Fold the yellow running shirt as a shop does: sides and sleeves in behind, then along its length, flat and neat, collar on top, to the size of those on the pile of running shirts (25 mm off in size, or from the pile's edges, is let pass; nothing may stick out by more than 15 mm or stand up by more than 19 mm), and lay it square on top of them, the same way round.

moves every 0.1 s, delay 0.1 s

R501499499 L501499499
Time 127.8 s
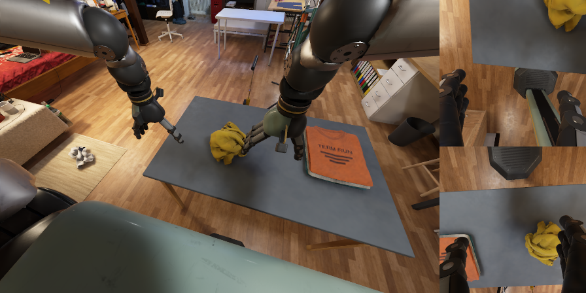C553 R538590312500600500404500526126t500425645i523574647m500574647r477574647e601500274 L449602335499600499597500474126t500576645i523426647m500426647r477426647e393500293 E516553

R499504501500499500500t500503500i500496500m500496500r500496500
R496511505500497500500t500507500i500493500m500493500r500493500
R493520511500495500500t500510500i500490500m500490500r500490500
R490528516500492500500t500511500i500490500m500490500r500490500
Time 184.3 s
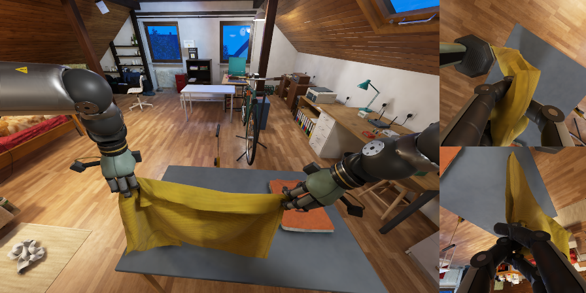C535 R553596319458586528443499418000t500508640i523485638m500522652r477486639e642542254 L431596324491600497462499592000t500501641i523514639m500486651r477513640e386508275 E503535

hold
hold
hold
E501509
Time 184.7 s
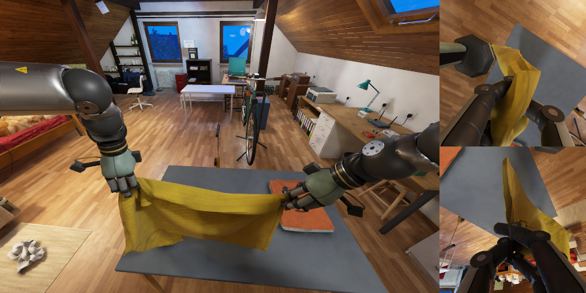C535 R553596319458586528443499418000t500508640i523485638m500522652r477486639e642541254 L431596324491600497462499592000t500501641i523514639m500486651r477513640e386508275 E503535

E504532
E506559
E508574
E507568
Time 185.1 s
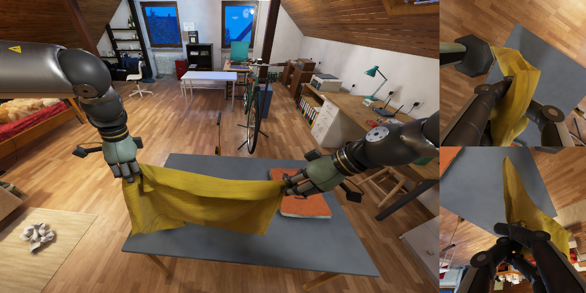C541 R554594319458586528442499418000t500507640i523485638m500522652r477486639e643539253 L432594326491600497463499593000t500501641i523514639m500486651r477513640e387506277 E504541

hold
hold
hold
hold
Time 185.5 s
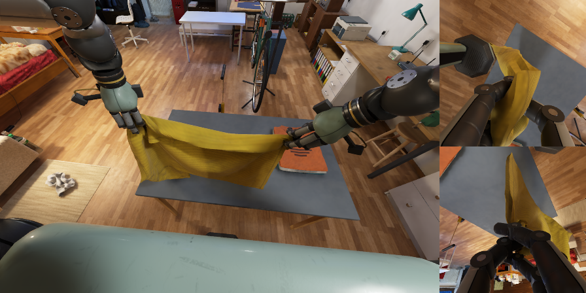C555 R556589320459586529441499420000t500508640i523485638m500522652r477486639e643534252 L435589330491600497465499594000t500501641i523514639m500486651r477513640e388501282 E505554

hold
hold
hold
hold
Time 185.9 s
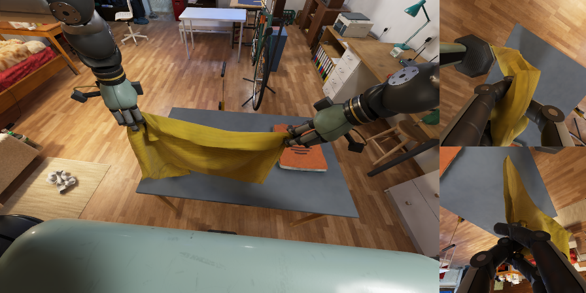C555 R556589320459586529440499420000t500508640i523485638m500522652r477486639e643534252 L435589330491600497465499594000t500501641i523514639m500486651r477513640e388501282 E505555

hold
hold
hold
hold
hold
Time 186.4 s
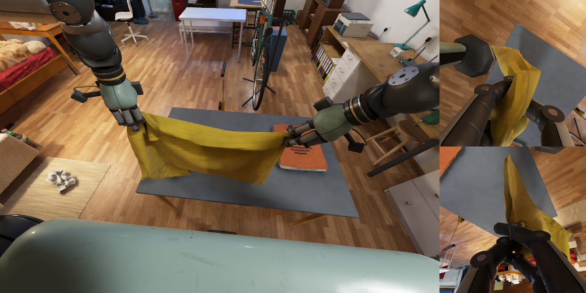C555 R556589320459586529440499420000t500507640i523485638m500522652r477486639e643534252 L435589330491600497465499594000t500501641i523514639m500486651r477513640e388501282 E505555

hold
hold
hold
R500505501500500499500 L500505501
R501512505 L501512505
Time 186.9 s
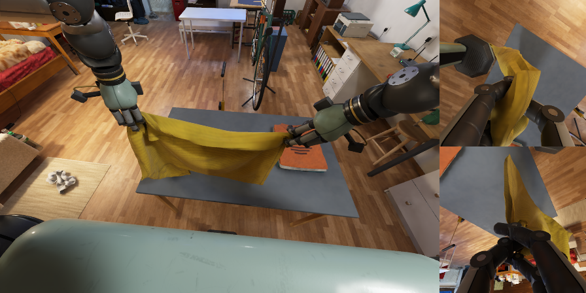C555 R556589320459587529440499420000t500508640i523485638m500522652r477486639e643534252 L435589330491600497465499594000t500501641i523514639m500486651r477513640e388501282 E505555

R501519510499500499500e497499510 L501519510500500499500
R502524512499500498500 L502524513
R503527513499500498500 L502527513501500499500
R502527513499500498500 L503527513
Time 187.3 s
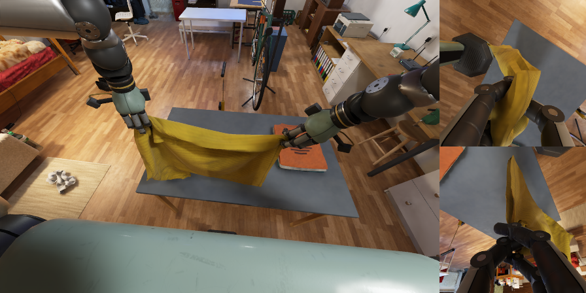C555 R557600326462588527441499419000t500507640i523485638m500522652r477486639e642535257 L436600336492600497465500594000t500501641i523514639m500486651r477513640e390506289 E505555

R502526512499500498500 L503526512501500499500
R502525512499500498500 L503525512501500499500e508510515
R503525512499501498500 L503525513501500499500e506513515
R502526513 L502525514501500499500e503521517
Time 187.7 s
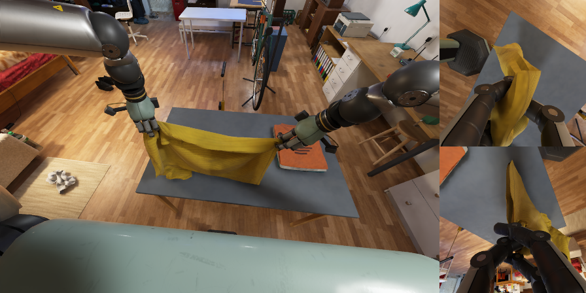C555 R558610331464590526441499419000t500508640i523485638m500522652r477486639e640536262 L437610341493600498465500594000t500501641i523514639m500486651r477513640e392509294 E505555

R502526514499500498500 L502526514501500498500
R502526515e491503519 L502526515e503522516
R501525514499500498500 L502525515e503524516
R502525514 L502525514501500499500e506521515
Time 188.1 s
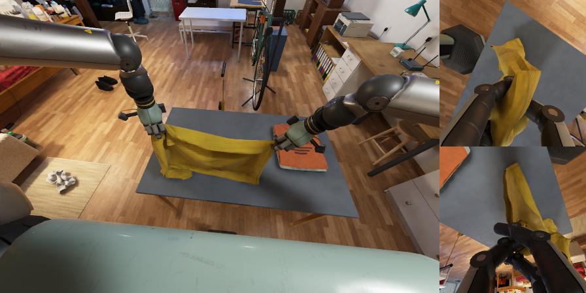C555 R559624338467591524441499420000t500508640i523485638m500522652r477486639e636539272 L438624349495600498465500594000t500501641i523514639m500486651r477513640e393521303 E505555

R502525514500500499500 L502525514e506519513
R502525514500500499500 L502525514501501499500e505523513
R501525515499500498500 L502525514501500498500e506523512
R501525515 L501525515
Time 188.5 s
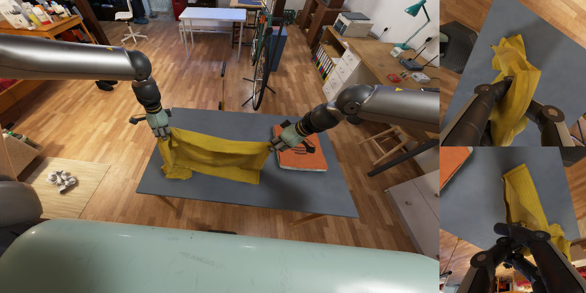C555 R560635345468592523441499420000t500507640i523485638m500522652r477486639e633542277 L439634355496600499466500594000t500501641i523514639m500486651r477513640e395528307 E505555

R501525514 L501525516501500499500
R502525514500500499500 L502525515e510523512
R502525514499500498500 L502525514501500499500e509526511
R501525515 L502526514
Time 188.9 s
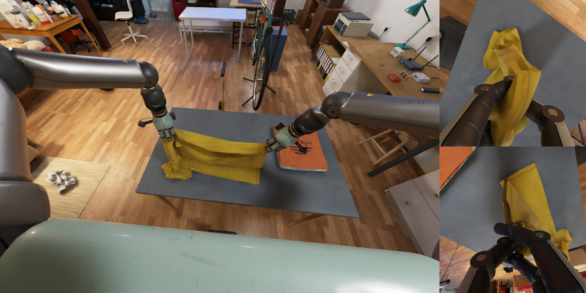C555 R561646351470593521441499419000t500508640i523485638m500522652r477486639e628546284 L439646362498600499465500594000t500501641i523514639m500486651r477513640e399536312 E505555

R501525515500501498500 L501525515502500499500
R502525514499501498500 L501525515502500498500
R502525514499500498500 L502525514
R501526514 L502525514501499498500
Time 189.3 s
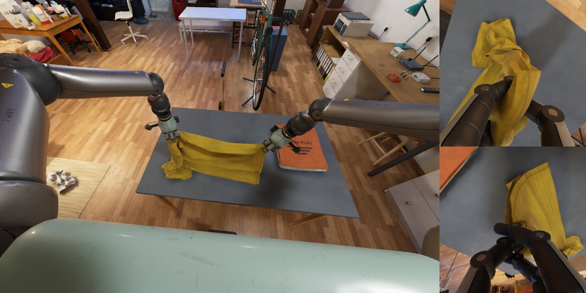C555 R561658358472594519440499420000t500508640i523485638m500522652r477486639e622552291 L440658369500600500465500594000t500501641i523514639m500486651r477513640e403545315 E505555

R501525514500500499500 L502525514501499498500
R502526513499500498500e479515517 L502526514501499498500
R502526514499500498500e477515517 L502526514502499498500
R501525514499500498500e477516515 L501525513502499498500e516527505
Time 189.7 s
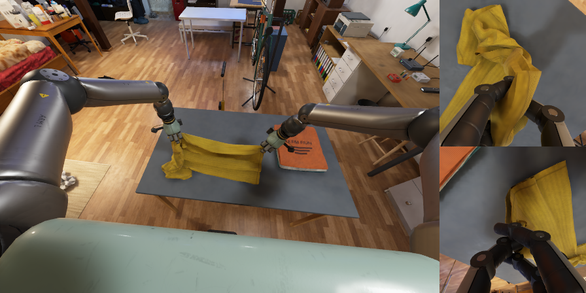C555 R562670365474595518441499419000t500508640i523485638m500522652r477486639e615558297 L441669376503600501464500593000t500501641i523514639m500486651r477513640e409554319 E505555

R501526513e476518514 L501525513501499498500e519529504
R501526513500500498500 L501526513501498498500
R502525513499500498500 L502526513502498498500
R502525513499500498500 L502525512502499498500
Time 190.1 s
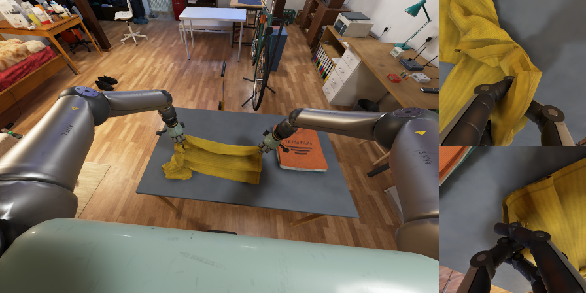C555 R563684372477596516441499419000t500508640i523485638m500522652r477486639e602568304 L441683383506600503461500592000t500501641i523514639m500486651r477513640e419568320 E505555

R501520510 L502519510
R500514506500500499500 L501513507501499499500
R500506503 L500506502
L500501499
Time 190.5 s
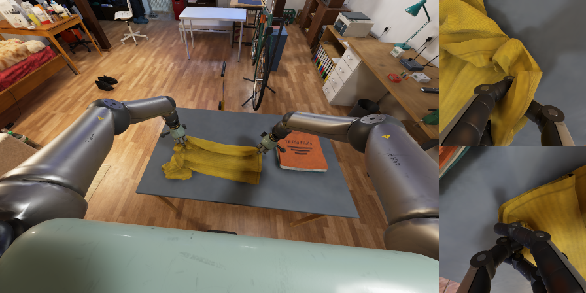C555 R563691375478597514441499419000t500508640i523485638m500522652r477486639e596573306 L442690386508600503460500592000t500501641i523514639m500486651r477513640e426574320 E505555

R500498498
hold
hold
B501500500
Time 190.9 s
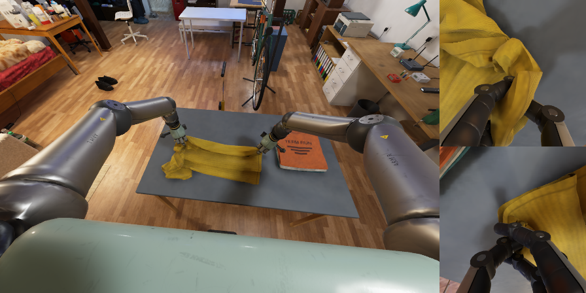C555 R563690376478596515441499419000t500508640i523485638m500522652r477486639e595574306 L442690387508600504460499592000t500501641i523514639m500486651r477513640e427575321 E505555

B506500500
B514500500
B523500500
B530500500
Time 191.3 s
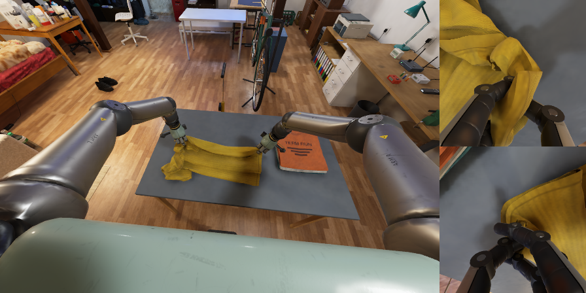C555 R563690377478596515441500419000t500509640i523485638m500522652r477486639e595574307 L442690388507600504460499592000t500501641i523514639m500486651r477513640e427575321 E505555

B536500500
B540500500
B544500500
L499497497 B546500500
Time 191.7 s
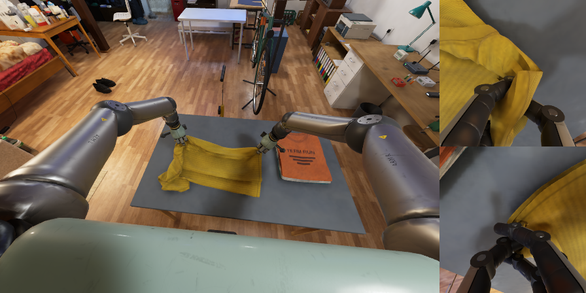C555 R563691376478597515441499419000t500508640i523485638m500522652r477486639e594574304 L442690387507600504460500592000t500501641i523514639m500486651r477513640e427576318 E505555

B545500500
B544500500
B542500500
B537500500
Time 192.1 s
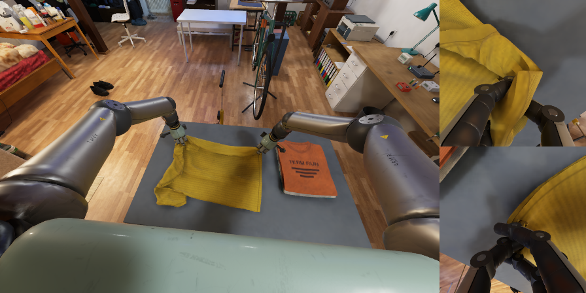C555 R563691376478596515441499419000t500508640i523485638m500522652r477486639e595574303 L442690387507600504460500592000t500501641i523514639m500486651r477513640e426575318 E505555

B532500500
B525500500
B518500500
B509500500
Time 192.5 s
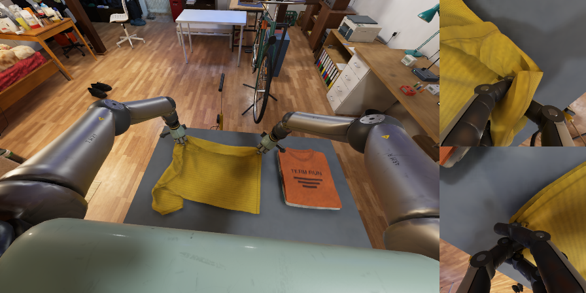C555 R563691375478597515441499419000t500508640i523485638m500522652r477486639e595573304 L442690386507600504460500592000t500501641i523514639m500486651r477513640e426575318 E505555

hold
hold
L500497497
R500499499 L500500499
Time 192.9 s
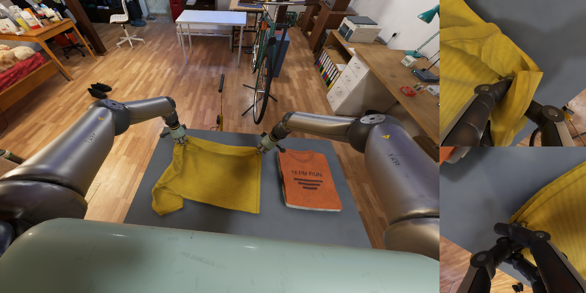C555 R563690376478596515441499419000t500508640i523485638m500522652r477486639e596573306 L442690387508600504460499592000t500501641i523514639m500486651r477513640e426575321 E505555

L500505500
R500500500 L499510501
L498513501
L498516501
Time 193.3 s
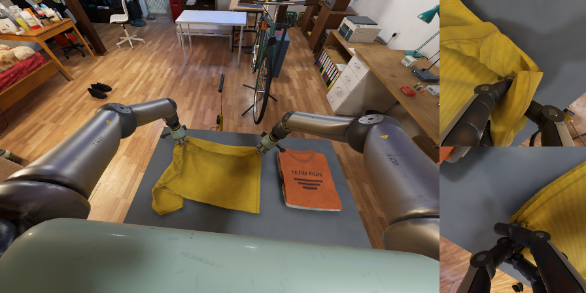C555 R563690376478596515441499419000t500508640i523485638m500522652r477486639e595574306 L442693387507600504460500592000t500501641i523514639m500486651r477513640e429578320 E505555

L497517501
L498514501
L499510501
L500506499
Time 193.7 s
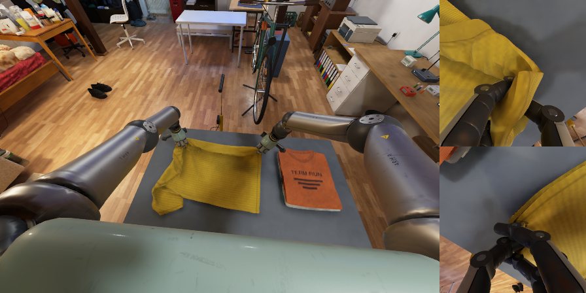C555 R563690376478596515441499419000t500508640i523485638m500522652r477486639e595573306 L440701389508600503461500592000t500501641i523514639m500486651r477513640e442590317 E505555

hold
hold
hold
hold
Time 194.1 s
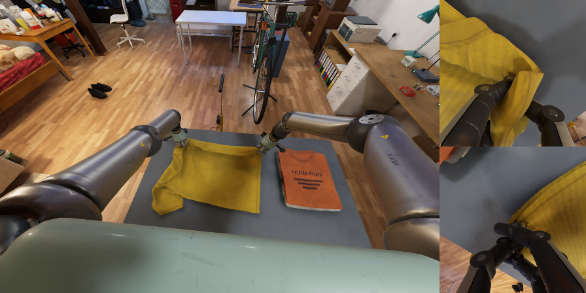C555 R563690376478596515441499419000t500508640i523485638m500522652r477486639e595573306 L441702390507600504460500592000t500500641i523514639m500486651r477513639e444593315 E505555

hold
Lm500530486
Lt500489493i500492504m500522490r500493503
Lt500513502i500473508m500499496r500474507
Lt500530504i500453508m500478497r500453507
Lt500538504m500480496
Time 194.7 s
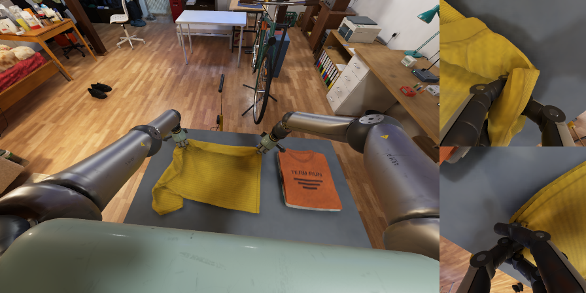C555 R563690376478596515441499419000t500508640i523485638m500522652r477486639e595573306 L440702390507600504460499592007t500508642i523494645m500483649r477494645e444593315 E505555

Lt500537502i500466501m500478497r500471501
Lt500521500i500472497m500488498r500484499
Lt500509500i500477497
Li500489499m500498500
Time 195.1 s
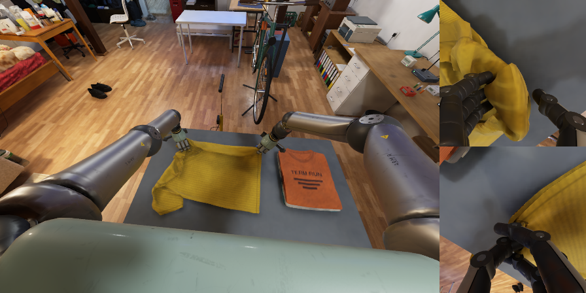C555 R563690376478596515441499419000t500508640i523485638m500522652r477486639e595573306 L440702390507600504460499592058t500539645i523460646m500463646r477465646e444593315 E505555

Li500503501r500498500
Li500509502
Li500509501
Li500505501
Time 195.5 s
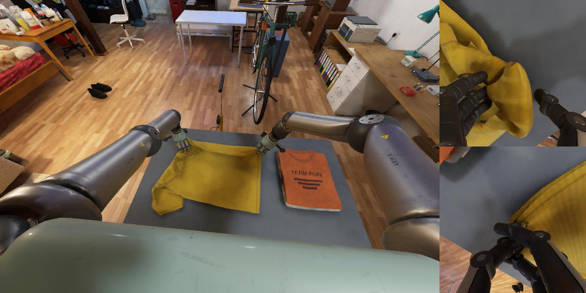C555 R563690376478596515441499419000t500508640i523485638m500522652r477486639e595573306 L440702390507600504460499592060t500540645i523458646m500462646r477462646e444593315 E505555

hold
hold
hold
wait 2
L498492496e496494503
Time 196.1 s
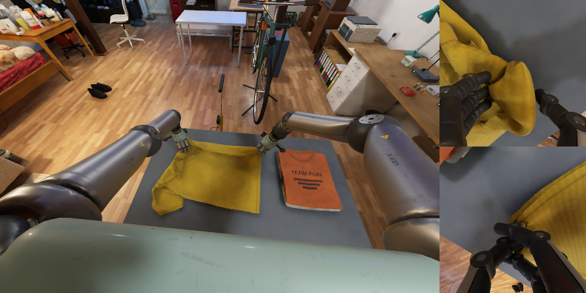C555 R563690376478596515441499419000t500508640i523485638m500522652r477486639e595573306 L440702390507600504460499592060t500540645i523461647m500462646r477462646e444593315 E505555

L498486496e491484508
L498479497e483475511
L497474495e477472511
L495471493
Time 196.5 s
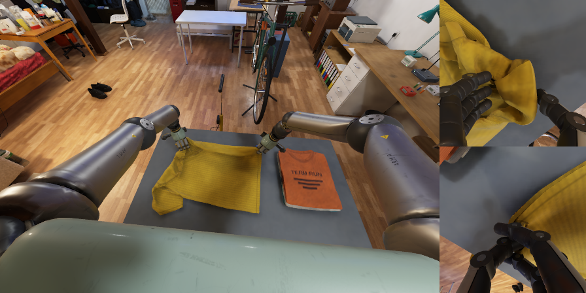C555 R563690376478596515441499419000t500508640i523485638m500522652r477486639e595573306 L440698390507600504460499592060t500540645i523462647m500462646r477462646e439586318 E505555

L494473490
L493476487
L492477485
L492478485
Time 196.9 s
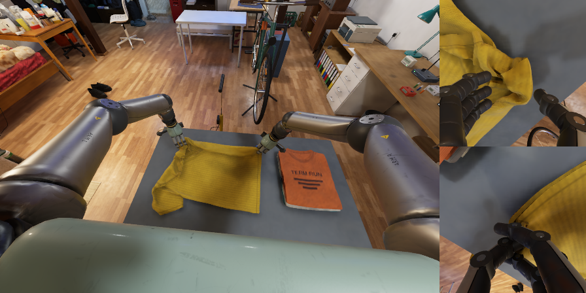C555 R563690376478596515441499419000t500509639i523485638m500522652r477486639e595573306 L438686388507600505460499592060t500540645i523462647m500462646r477462646e423573320 E505555

L492478486
L494482488
L496487491
L498493495
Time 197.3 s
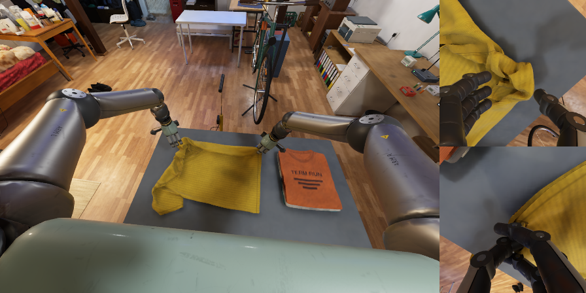C555 R563690376478596515441499419000t500508640i523485638m500522652r477486639e595573306 L435678382507600504460499592060t500540645i523462647m500462646r477462646e410565318 E505555

hold
hold
hold
hold
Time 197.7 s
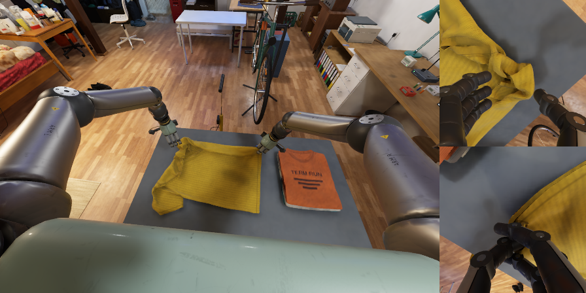C555 R563690376478596515441499419000t500508640i523485638m500522652r477486639e595573306 L434676381508600504460499592060t500540645i523462647m500462646r477462646e409564317 E505555

L500500492500504501500t500502500i500498500m500498500r500498500
L501500485500508501500
L502501477500511502500
L503502472500514503500
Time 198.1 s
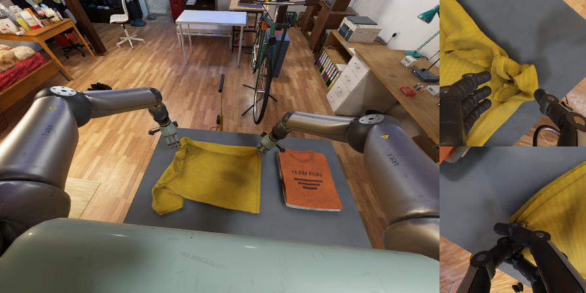C555 R563690376478596515441499419000t500508640i523485638m500522652r477486639e595573306 L434676378507600503466499594062t500541645i523461647m500461646r477461646e407563316 E505555

L504502470499516503500
L503502470499516503500
L503503472499516503500
L503505472499516503500e498496499
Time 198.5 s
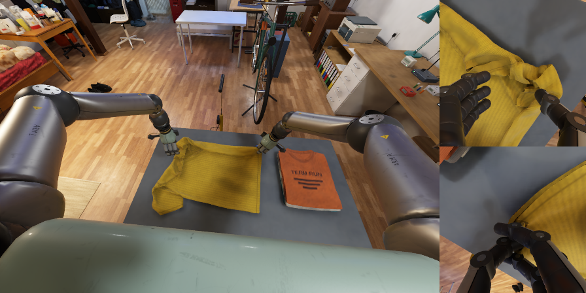C555 R563690376478596515441499419000t500508640i523485638m500522652r477486639e595573306 L436678366503600502488499599063t500541645i523460647m500460646r477460646e401560314 E505555

L503507470500516502500e496496498
L504509467500516501500e492504495
L503513465499516501500e491512493
L502516467500516500500e489517491
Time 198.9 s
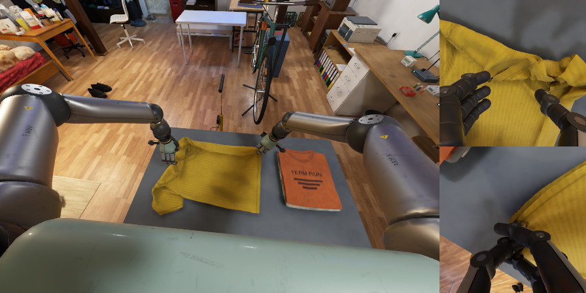C555 R563691376478596515441499419000t500508640i523485638m500522652r477486639e595574306 L437681353500600501513499599063t500541645i523460647m500460646r477460646e398560312 E505555

L501514474500513500500e491516492
L501510481500509500500e495510495
L502504490500505500500e500505499
L501501496
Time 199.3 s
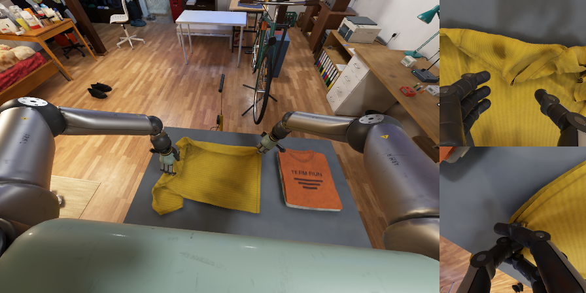C555 R563690376478596515441499419000t500508640i523485638m500522652r477486639e595574306 L438687342500600500533500594063t500541645i523460647m500460646r477460646e393565308 E505555

hold
hold
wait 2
L500499500
hold
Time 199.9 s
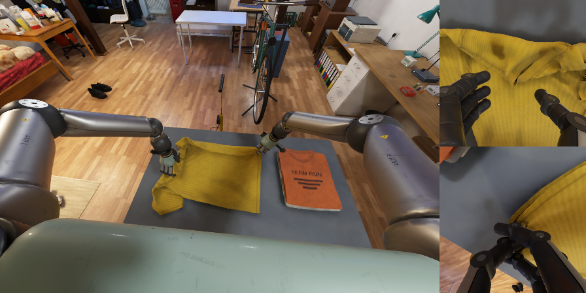C555 R563690376478596515441499419000t500508640i523485638m500522652r477486639e595574306 L438688342500600500534500594063t500541645i523460647m500460646r477460646e393566308 E505555

L501499500
hold
hold
hold
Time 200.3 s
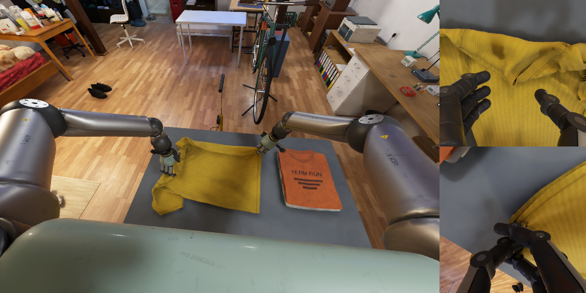C555 R563690376478596515441499419000t500508640i523485638m500522652r477486639e595574306 L438688342500600500534500594063t500541645i523460647m500460646r477460646e393566308 E505555

hold
L500503499
L501507498
L502512498
L502516498
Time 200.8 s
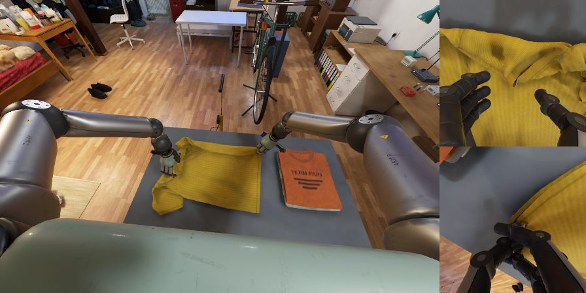C555 R563690376478596515441499419000t500508640i523485638m500522652r477486639e595574306 L438689342500600500534500594063t500541645i523460647m500460646r477460646e394567309 E505555

L502518498
L502518498
L502518497
L502517497
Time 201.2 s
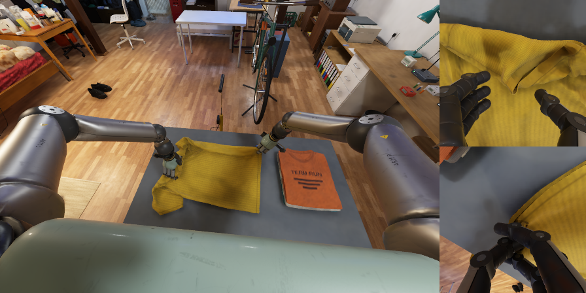C555 R563690376478596515441499419000t500509640i523485638m500522652r477486639e595574306 L439697342500600500534500594063t500541645i523460647m500460646r477460646e397572309 E505555

L502513498
L502509498
L501504499
hold
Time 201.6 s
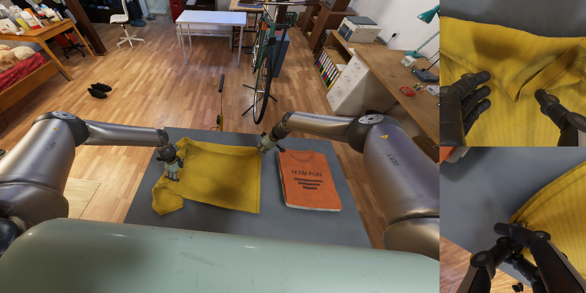C555 R563690376478596515441499419000t500508640i523485638m500522652r477486639e595574306 L440704341500600500534500594063t500541645i523460647m500460646r477460646e400576310 E505555

hold
Lt500499500i500501500m500501500r500501500
Lt500495500i500505500m500505500r500505500
hold
Lt500495500i500505500m500505500r500505500
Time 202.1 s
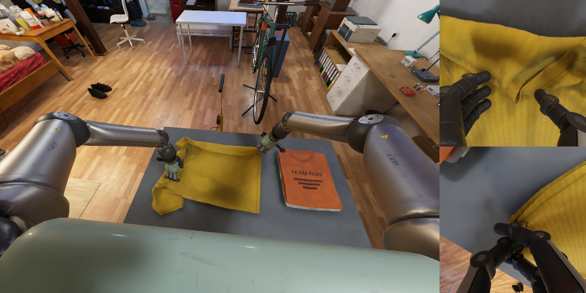C555 R563690376478596515441499419000t500508640i523485638m500522652r477486639e595574306 L440704341500600500534500594060t500540645i523462647m500462646r477462646e400576310 E505555

Lt500495500i500505500m500505500r500505500
Lt500495500i500505500m500505500r500505500
Lt500495500i500505500r500505500
Lt500495500i500505500m500504500r500505500
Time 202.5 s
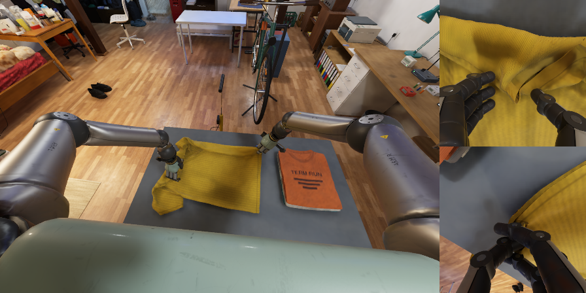C555 R563690376478596515441499419000t500508640i523485638m500522652r477486639e595574306 L440704341500600500534500594049t500535645i523467647m500468646r477468646e400576310 E505555

Lt500495500i500505500m500504500r500505500
Lt500495500i500505500m500504500r500505500
Lt500495500i500506500m500504500r500505500
Lt500495500i500506500m500504500r500504500
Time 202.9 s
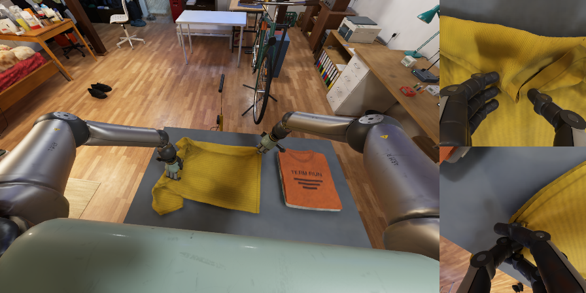C555 R563690376478596515441499419000t500508640i523485638m500522652r477486639e595574306 L440704341500600500534500594040t500530645i523473647m500472646r477473646e400576310 E505555

Lt500495500i500506500m500504500r500504500
Lt500495500i500506500m500504500r500504500
Lt500495500i500506500m500504500r500504500
Lt500495500i500506500m500504500r500504500
